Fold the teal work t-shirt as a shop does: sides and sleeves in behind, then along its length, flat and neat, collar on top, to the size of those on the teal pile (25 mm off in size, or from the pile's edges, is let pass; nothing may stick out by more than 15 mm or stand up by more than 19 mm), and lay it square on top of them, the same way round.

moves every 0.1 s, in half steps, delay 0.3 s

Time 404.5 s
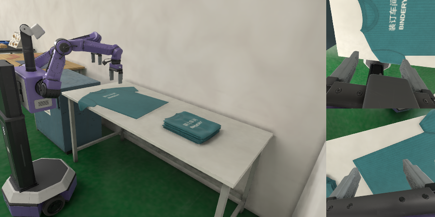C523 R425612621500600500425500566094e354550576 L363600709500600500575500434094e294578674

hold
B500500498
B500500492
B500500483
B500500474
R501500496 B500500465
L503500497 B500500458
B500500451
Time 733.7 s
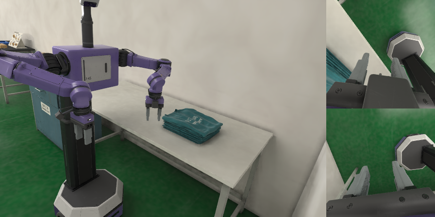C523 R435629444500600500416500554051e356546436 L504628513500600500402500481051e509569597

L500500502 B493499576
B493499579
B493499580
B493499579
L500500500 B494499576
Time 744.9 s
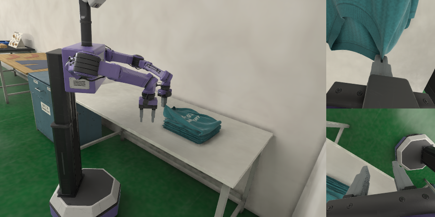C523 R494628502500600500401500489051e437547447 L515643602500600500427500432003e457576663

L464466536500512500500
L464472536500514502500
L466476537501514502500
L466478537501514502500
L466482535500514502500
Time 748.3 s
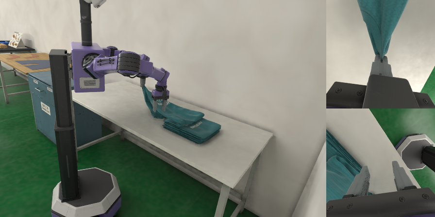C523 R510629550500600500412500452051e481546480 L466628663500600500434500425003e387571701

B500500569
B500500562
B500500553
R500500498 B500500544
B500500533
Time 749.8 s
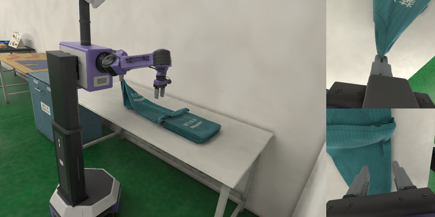C523 R507628602500600500438500422051e506546523 L422628689500600500469500405003e338570694

R495506497 L473506526500506500500
R493506496500504500500 L470510530500508500500
R493508496 L467510531500508500500
R491508496 L465514534500508500500
R491508494500502500503 L462516536500510500500
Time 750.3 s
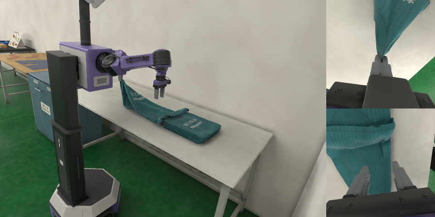C523 R507629602500600500437500422051e506547522 L418629692500600500466500406003e334571693

R491510494500504500500 L460520537500512500500e463512491
R491510494 L458522537500512500500e464516489
R491510494500504500500 L458524537500512500500e466512489
R489510493500504500500 L459526539502514500500e468508490
R489510493500504500500 L459530539502514500500
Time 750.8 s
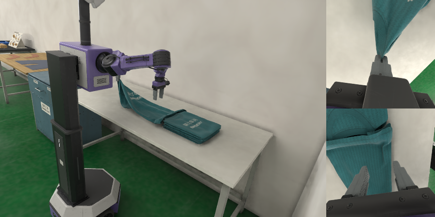C523 R505631601500600500436500424054e506547522 L411633699500600500459500409003e327572692

R489510493500504500500 L460534537502516500500
R489510493500504500500 L460538537500516500500
R489512493500504500500 L460544535500516500500
R489512493500504500500 L462548536500516500500
R489512493500504500500 L463552534500516500500
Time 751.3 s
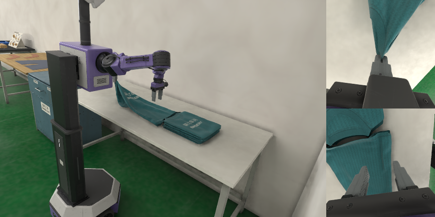C523 R503633599500600500433500425054e506548521 L403639707500600500450500413003e321574690

R489512493500504500500 L465554532500518500500
R489510493500504500500 L465554530500518500500
R489510493500504500500 L468552527502516500500
R489510493500504500503 L471550526502514499500
R489510493500504500500 L474548522502514499500e495518495
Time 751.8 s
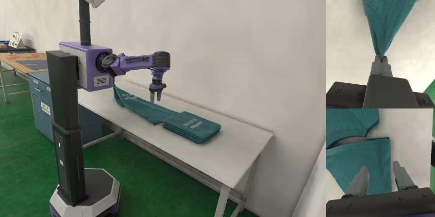C523 R501636598500600500431500427054e506549520 L395649715500600500440499420003e317576688

R491510494500504500500 L476546521500514500500
R491508494 L479546519500512500500
R493508494500504502500 L479544517500512500500
R493508494 L482540514500510500500
R493506494 L485536511500510500500
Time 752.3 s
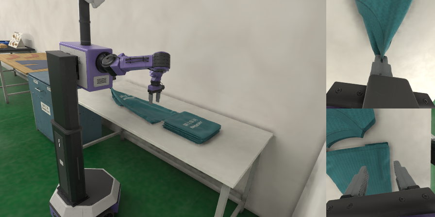C523 R499638597501600500429501429057e506550520 L389660719500600500432500427003e316579687

R493506496500502500500 L487532509
R495504497 L489528510502506500500
L492520506
hold
L498502501500502500500
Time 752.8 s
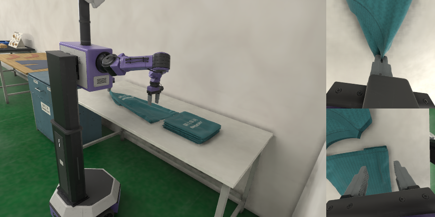C523 R497639596500600500428500431057e506550519 L386667722500600500427500431003e317581687

hold
hold
hold
R501510504
R500518506 L500500500
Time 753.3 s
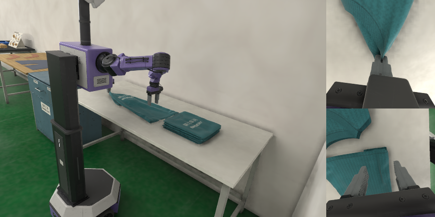C523 R497639596500600500428500431057e506550519 L385669723500600500426500433003e317581687

R502528509500502500500
R501534511
R501542513
R502546515e511508540
R502550515e511512538
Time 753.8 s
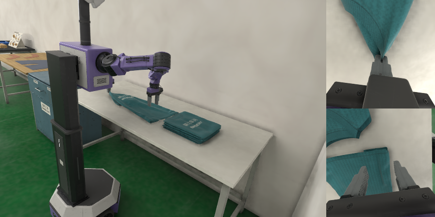C523 R497643597500600500427500431057e507550523 L385669723500600500426500432003e317581687

R502552515500502500500e511514540
R501556513
R501558513
R501558511
R500558508
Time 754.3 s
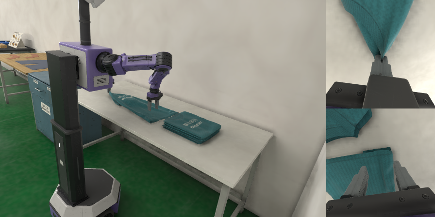C523 R498654600500600499427499432057e510552532 L385669723500600500426500432003e317581687

R500554506
R501552504
R499548504
R501544502e503522521
R500538502e502522515
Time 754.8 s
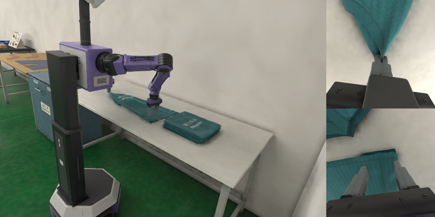C523 R498666602500600499427500432057e511555540 L385669723500600500426500432003e317581687

R500530502
R500520502
hold
hold
hold
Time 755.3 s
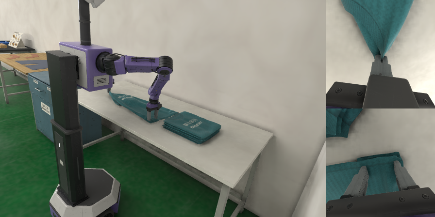C523 R498673602500600499426500432057e511559544 L385669723500600500426500432003e317581687

hold
R500502498
R500504498
R500506498
R500506500
R500508500
R500508500500500500492
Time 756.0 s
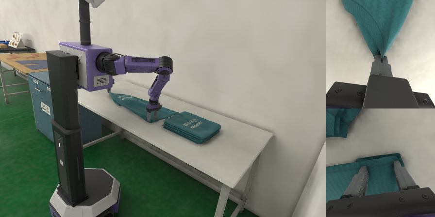C523 R498674602500600500426500432057e511560544 L385669723500600500426500432003e317581687

R500506500
R500504500
R500504500500500500503
R500504500500500500494
R500504498500500500490
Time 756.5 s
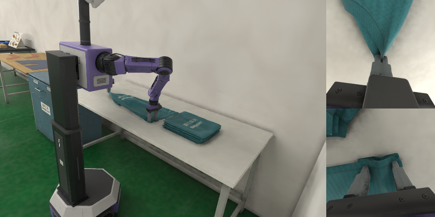C523 R498675602500600500427500432049e511560545 L385669723500600500426500432003e317581687

R500506498
R500506498500500500503
R500504498500500500495
R500504498500500500490
hold
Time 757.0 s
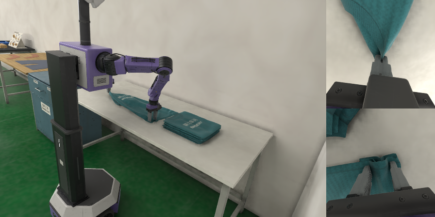C523 R498675602500600500427500432045e511560545 L385669723500600500426500432003e317581687

R502506500500502500504
R502506500500502500496
hold
hold
hold
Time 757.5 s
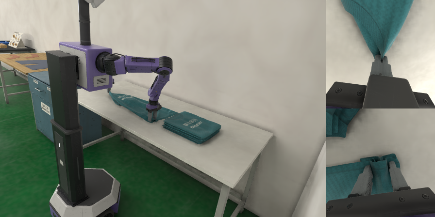C523 R498675602500600500426500432032e511560545 L385669723500600500426500432003e317581687

R500504498500500500490
R500504498500500500490
R500506498500500500496
hold
hold
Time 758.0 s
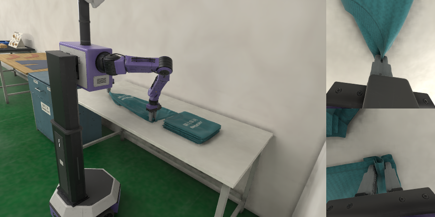C523 R498675602500600500426500432022e511560545 L385669723500600500426500432003e317581687

hold
R502506499500500500491
R502504499500500500491
R502506499500500500496
hold
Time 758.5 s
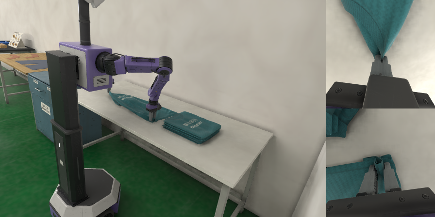C523 R498675602500600500426500432011e511560545 L385669723500600500426500432003e317581687

hold
hold
hold
R500504498
hold
R500506498
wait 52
R502492500502500500500 L502488500500500498500
R503478503502498499500 L502474500
R507462504 L502462500503500497500
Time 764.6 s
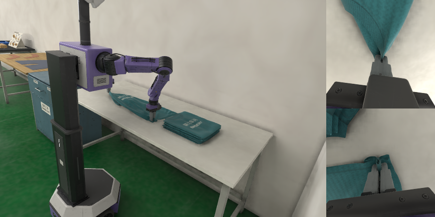C523 R498675602501600500426500432008e511560545 L385669723500600500426500432003e317581687

R507452506503498497500 L502456500503498497500
R509444506503498497500 L504452501503498497500e479488493
R508442508505498495500 L503446503503498495500
R510438509505498495500e495480462 L503444503505500495500
R512434511505498495500 L505438505505500495500
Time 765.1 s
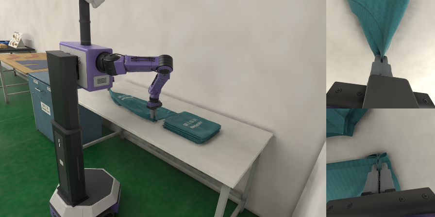C523 R499668603502600502427503432008e511556541 L386662723502600502427503432003e314578686

R514430512505498495500 L505436505505498495500
R515426512506498493500 L507432506506498493500
R515424514506498493500 L508428508506498493500
R518420517506498491500 L510426511508498492500
R519418521508498492500e491482469 L511422513508498492500
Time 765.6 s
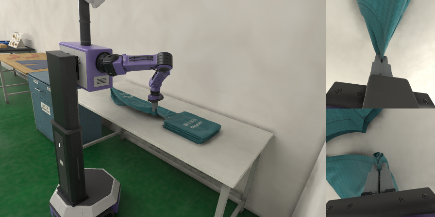C523 R502654605505600506428508431008e510551534 L387650724506600506428508431003e310575685

R523414522509498490500e491486471 L513420514508498492500
R525412525509498490500 L515416516509498490500
R528410528511498490500 L516414517511498490500
R531408531511498490500 L520412519511498488500
R533406533511498488500 L521412522511496488500
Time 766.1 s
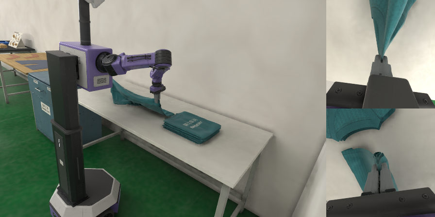C523 R506636609511599512430516430008e508547527 L389633727512599511430516431003e308570684

R534404535511496488500 L523410524511496488500e505490503
R536404538512496486500 L524410527513496489500e507494504
R538404538514496487500 L526410529514498487500
R539402541514498487500 L528410530514498487500
R539404541514498487500e493480502 L529410532514498487500
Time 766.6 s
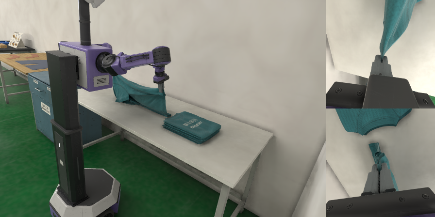C523 R513617616519596520433527431008e506542524 L394615731519596519433527431003e308567684

R541404543514498487500e494482507 L529410532516496487500
R543406544514498487500 L531408533516496487500
R543406544516498487500 L533406533516496485500
R544404546516498485500 L534404535516498485500
R544404546516498485500 L536404538516498485500
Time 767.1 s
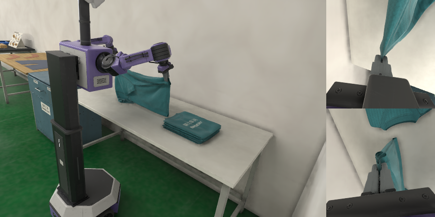C523 R521597625527592529437540433007e504538525 L400597738527592529437540433003e311565686

R545404549516498485500 L535406540516498485500
R547408551516498485500 L537408540516498485500
R549412552516496485500e497482530 L539414541516498487500e546486516
R551420552516498485500e498486532 L541418543516496487500e547488516
R551428552516498487500e499488535 L543428544516496487500e548490514
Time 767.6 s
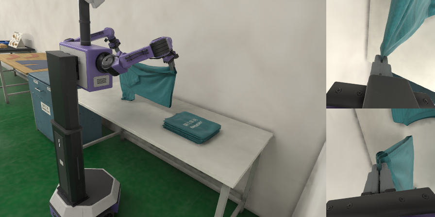C523 R530578635535585539443552437007e502532530 L407577745536585539443553437003e318561689

R550436554516498487500e498488539 L544436546516498485500
R550446554514498487500e500492539 L544446546516498487500
R548454553514498487500 L542454548516498487500
R550464554514498487500 L544462548516498487500
R550470554516500487500 L544470548516498487500
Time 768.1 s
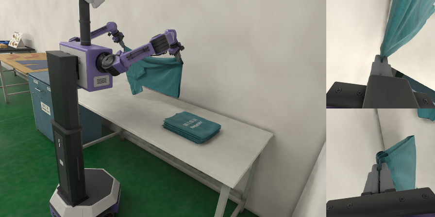C523 R541563646541577548449563442007e502529537 L416562754542577548449563442003e328559692

R550474554514500487500 L545474549513498489500
R550476554513500489500 L545476551513498489500e550498506
R548478553513500489500 L545478551513498491500e554496505
R547482551513500491500 L543482550513498491500e551498503
R545486551511500490500 L542484548513498491500e551496503
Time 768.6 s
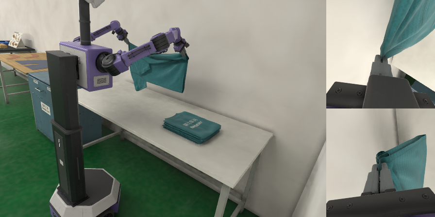C523 R551557657547569555455572447007e502529547 L425556765547569555455572447003e337557694

R544488548511498490500 L540486545511500490500
R542490546511498490500 L539490543511500490500
R539492543510500492500 L535492540510500492500
R536496538508500492500 L532494537510498492500
R532498535506500493500 L529496534
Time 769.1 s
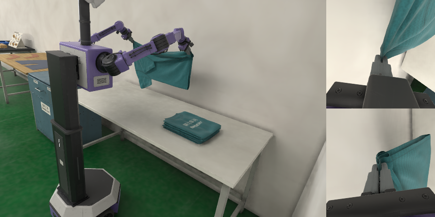C523 R560554668550562560460578453007e501531557 L434553774551562559460578453003e348556694

R523498522505500495500 L521498524505500495500
hold
R503498503 L501498502502500499500
hold
hold
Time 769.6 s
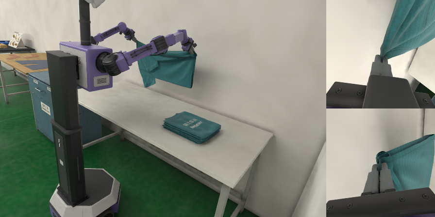C523 R566553674552558563463581456007e501534565 L440552781553558562463582456003e355554693

hold
hold
hold
hold
hold
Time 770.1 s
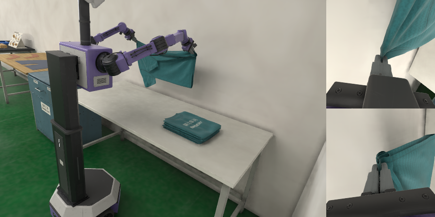C523 R566553674552558563463582456007e500534565 L440552780553557562463582456003e355554693

hold
hold
hold
hold
hold
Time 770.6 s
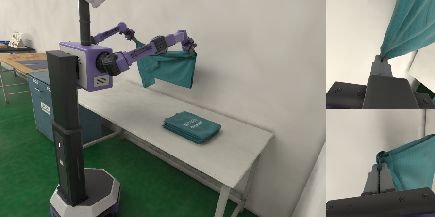C523 R566553674552557563463582456007e500534565 L440552780553557562463582456003e355554693

hold
hold
hold
hold
hold
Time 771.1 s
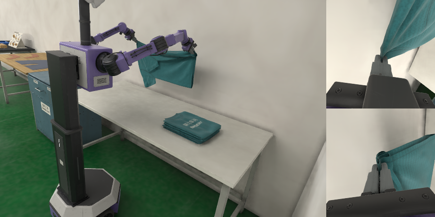C523 R566553674552557563463582456007e500534565 L440552780553557562463582456003e355554693

hold
hold
hold
hold
hold
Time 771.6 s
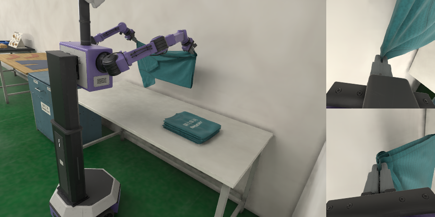C523 R566553674552558563463582456007e500534565 L440552780553557562463582456003e355554693

hold
hold
hold
hold
hold
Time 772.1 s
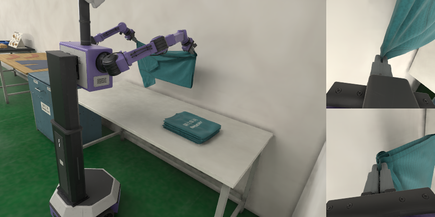C523 R566553674552558563463582456007e500534565 L440552780553557562463582456003e355554693

R498508500 L500512500
R496518499 L500526500
R496532499498502500500 L498540500
R496540499e508512492 L497544497500500502500e484526504
R495546497 L495548497498500501500e484530504
R495550495498500501500 L495550495498500501500
R496552491497500503500 L494552492498500501500
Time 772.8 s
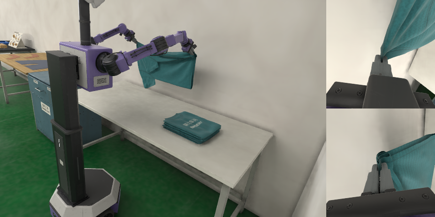C523 R566556674552558563463582456007e501534564 L440556780553557563463582456003e353557693

R494554490497500503500 L492554490497500503500
R490554489495500503500 L490554489495500505500
R487556486495500505500 L489556487493500504500
R482556481492500506500 L484556482492500506500
R478556474492500508500 L478558474490500508500
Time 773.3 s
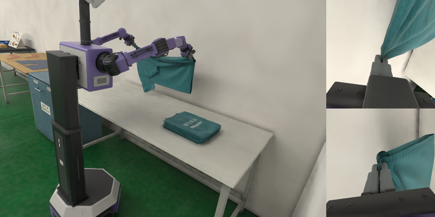C523 R565567673552560561461580454007e503537562 L439567779552560561461580455003e349562694

R471556466489500510500 L470556465489500510500e463524499
R465556458487500511500 L463554460487500511500
R462556453487500511500e511506466 L460556455487500511500
R458554452485500511500 L458554454487500511500
R457552450487500511500 L456554452485500511500
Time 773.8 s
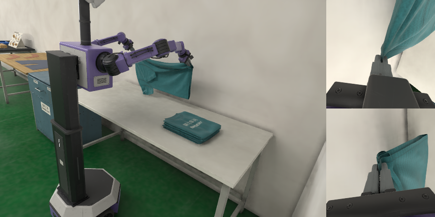C523 R561579668549566558457575450007e504537558 L435579775549566558457575450003e342566694

R455552449487500511500 L455552449485500511500
R454552445486500513500 L452552447484500513500
R452552445484500513500 L450552444486500513500
R449550440484500513500e506506460 L449550442486500513500
R447550439485500511500 L447550439484500513500
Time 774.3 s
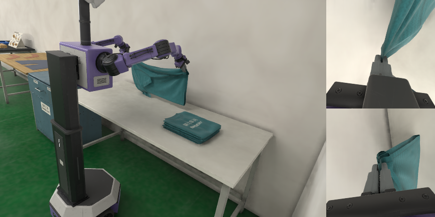C523 R552590659543574551452567443007e506537550 L426590765543574551452567443003e332568693

R446550437487500511500 L446552437484500513500e450506485
R446552437487500511500 L444552436484500513500e451506483
R444552434484500513500 L442552436484500513500e449504481
R444552436484500513500 L442552436484500513500e450502479
R444556436484500513500 L444554436484500513500e455500480
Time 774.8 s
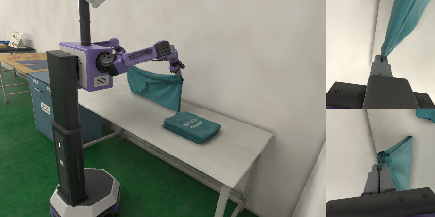C523 R541601646537582543447557437007e507539541 L415601753536582544447557437003e321569690

R445556439484500513500 L446558437484500513500e456502479
R449560440484500513500 L447560439484500513500
R451562442484500515500 L449560442484500513500
R451566442484500515500 L448564444484500515500
R450566444484500515500 L450566444482500514500
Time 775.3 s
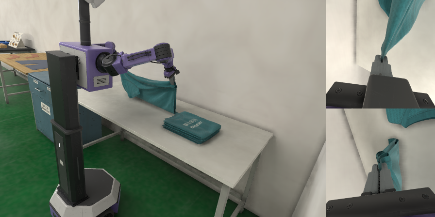C523 R530612634530589535442546432007e507541533 L404612740529589535443546432003e311570686

R452566445484500513500 L452568445484500515500
R454566447484500513500e504522491 L454568447484500513500
R456568448484500513500 L456566448484500513500
R456568448484500513500 L453568449484500513500
R457568450484500513500 L455566449484500513500
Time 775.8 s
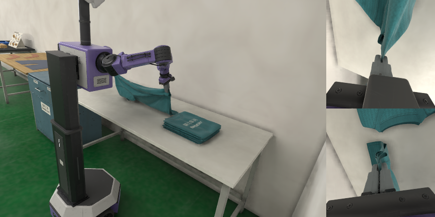C523 R520626622521595525439532428007e507544530 L394626728521595525439532428003e304569682

R457566450484500513500 L455566449484500513500
R456564452484500513500 L458564452484500513500
R456562452484500513500 L458562452484500513500
R458560452486500513500 L458560452484500513500
R460558453486500513500e505522505 L460558453484500513500
